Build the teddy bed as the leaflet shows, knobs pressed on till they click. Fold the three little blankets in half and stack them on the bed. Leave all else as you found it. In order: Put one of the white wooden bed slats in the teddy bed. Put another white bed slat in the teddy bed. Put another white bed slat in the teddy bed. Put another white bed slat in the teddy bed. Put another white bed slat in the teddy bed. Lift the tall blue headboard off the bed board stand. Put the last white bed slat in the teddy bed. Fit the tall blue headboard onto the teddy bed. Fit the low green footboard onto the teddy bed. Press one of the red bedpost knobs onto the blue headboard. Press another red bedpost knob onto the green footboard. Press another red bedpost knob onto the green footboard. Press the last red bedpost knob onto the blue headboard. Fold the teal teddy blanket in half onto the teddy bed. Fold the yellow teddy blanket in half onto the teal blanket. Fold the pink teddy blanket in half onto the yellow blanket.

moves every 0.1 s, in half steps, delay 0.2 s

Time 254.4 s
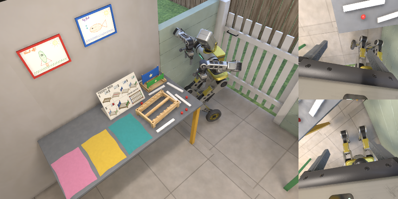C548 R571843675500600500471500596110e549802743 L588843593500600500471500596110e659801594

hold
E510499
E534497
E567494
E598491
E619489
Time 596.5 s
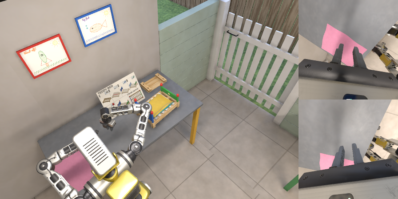C548 R398837474495600504589507456023e470796485 L366837435473594522573535441028e323786380

B503500469
B502500476
R497500500 B502500482
L498500499 B501500489
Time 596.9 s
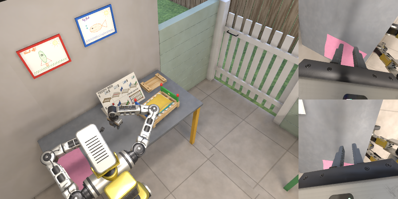C548 R410837477495600505584507446023e483796480 L374837443476594525565535432028e324786392

B500500495
hold
hold
hold
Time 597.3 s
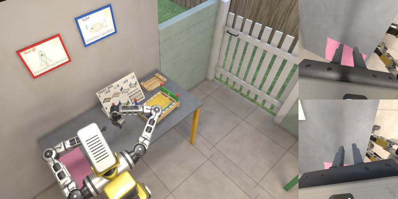C548 R413837478495600505581507442023e487796478 L376837445477594526562535430028e325786396

R491502496500500500525 L491502496498500499519
R482504491500502500500 L482504491
R468506484 L468506484497502498500
R456508476500504500500 L454508479495502497500
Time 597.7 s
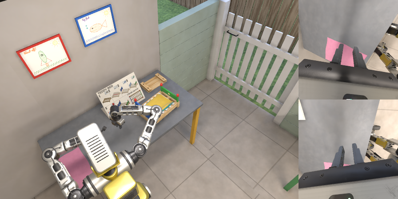C548 R413837478495600505581507442037e486796478 L375837445477594525563534430029e324786396

R443510470498504499500 L440510471494502494500
R432510465498506499500 L431512467493504493500
R427512462498506499500 L425514465492504495500
R427514462500506500500e419484507 L426514464492502495500
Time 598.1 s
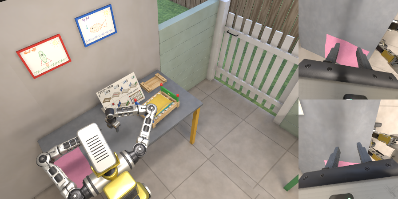C548 R403839473496600505580506440048e476794481 L366839440481595523562530428047e315789388

R427514462500506500500 L426512464492502495500
R425512461499506502500 L424512463492504495500
R425514461497506501500 L424514463492504495500
R425512461 L426514464492502495500e475512429
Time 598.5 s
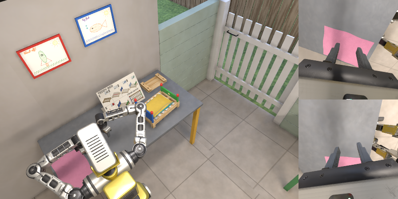C548 R387842464497600504577505436048e457791483 L349842432486597517562523425047e304795373

R427512462500506500500 L425512465492502495500
R427514462500506500500 L425512465493502493500
R427518462500506500500e424502474 L426518464493504493500
R430524464499506502500e430502471 L427524465492504495500
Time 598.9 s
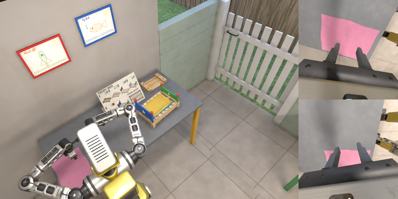C548 R370845455498600503574504433048e438791480 L332845423491599512561515422047e298798357

R440542468497504501500 L439542470493500496500
R451558473498502499500 L449558476
R455566478500502500500 L452568478496500499500
R455568478499504502500 L454570479494500498500
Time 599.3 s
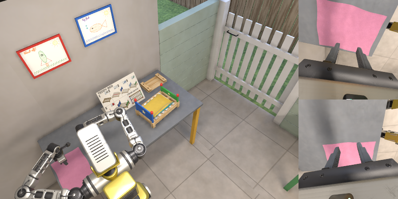C548 R355851447498600502571503430048e422793474 L316851416496600507560508420047e296803344

R458570477 L455570481497498498500
R458568477498502499500 L455568478497498498500
R458568477498502499500 L455568478497498498500
R456568479 L456568479497498498500e501514487
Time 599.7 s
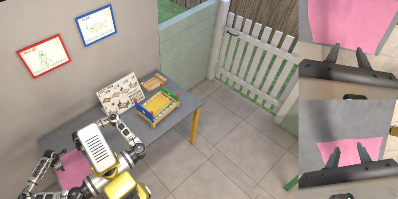C548 R345866442499600501570502428048e412802469 L306867411498600503560504420047e296810338

R464564482500502500500 L463564483
R472558484 L473558487498500499500
R482554491499502502500e481528478 L484556492
R491552496 L492554497
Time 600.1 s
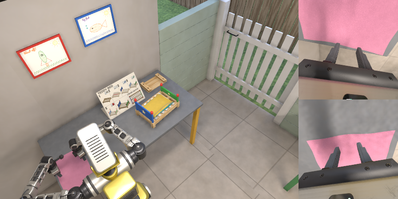C548 R336881437500600500568500427048e402812461 L297882407500600501561501421047e296814335

R497550501 L498550499e501510510
R500546500 L500546500e501506510
R500538500 L500536500e502514508
R500528500 L500526500e501512506
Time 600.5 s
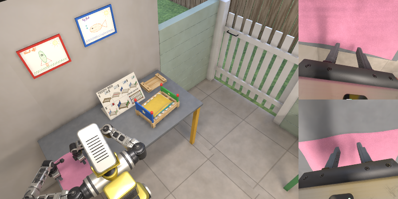C548 R333893436500600500568500426048e400818457 L294894405500600500561500421047e297818336

R500518500 L500516500
R500514500 L502512501
R500512500 L502512501
R500510500 L500512500
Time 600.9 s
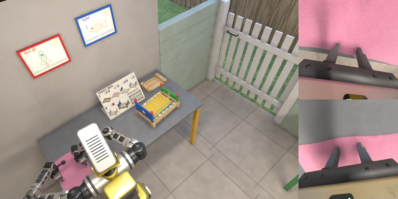C548 R333900436500600500568500426048e399822455 L294900405500600500561500421047e297820338

R500506500
hold
hold
R500504500500500500497 L498506499500500500497
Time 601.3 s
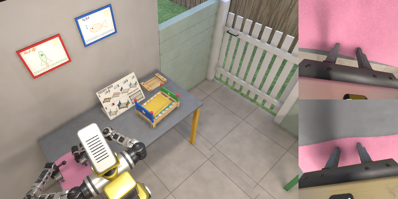C548 R333902436500600500568500426047e399823455 L294902405500600500561500421047e297821338

hold
R500504500500500500497 L498506499498500499497
hold
R500504500500500500497 L500506500500500500497
hold
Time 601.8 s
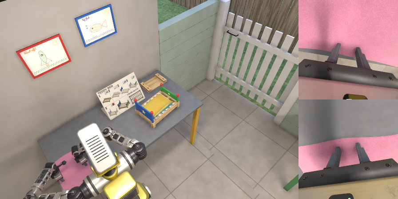C548 R334902436500600500568500426042e399823455 L294902405500600500561500421041e297821338

R499504502500500500497 L501506498501500498497
hold
R499504502500500500497 L499506497498500499497
hold
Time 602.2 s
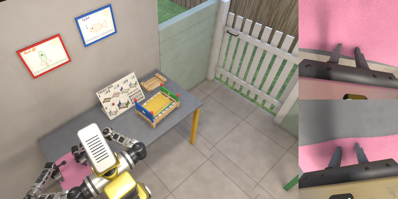C548 R334902436500600500568500426037e399823455 L294902406500600501561501421036e297821338

R500504500500500500497 L499506497500500500497
hold
R500504500500500500497 L501506498498498499497
hold
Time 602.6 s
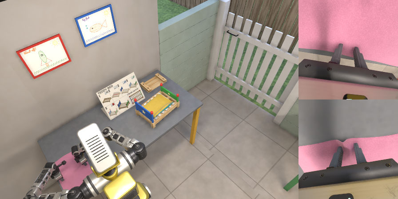C548 R334902436500600500568500426032e399823454 L294902406500600501561501421031e297821338

R499504502500500500497 L498506499500500500497
hold
R500504500500500500497 L499506497498500499497
hold
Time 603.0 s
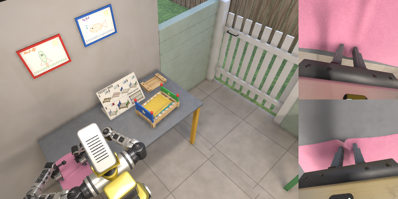C548 R334902436500600500568500426026e399823454 L294902406500600500561501421026e297821338

R499504502500500500497 L499506497500500500497
hold
R500504500500500500497 L499506497498500499497
hold
